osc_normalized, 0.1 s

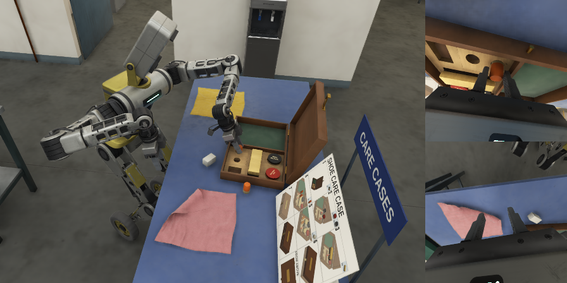R 363 -246 162, 16 11 -98, -56 83 0, 50. L 513 113 47, 43 18 -89, -37 93 0, 32. Base. Camera 992 -864 1037, -40 63 -66, 83 56 3

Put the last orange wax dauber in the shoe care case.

[0.041, 0.001, -0.012, -0.013, -0.006, -0.083, -0.03, 0.000, 0.000, 0.050, 0.000, 0.000, 0.000, 0.42, 0.000, 0.000, 0.000]
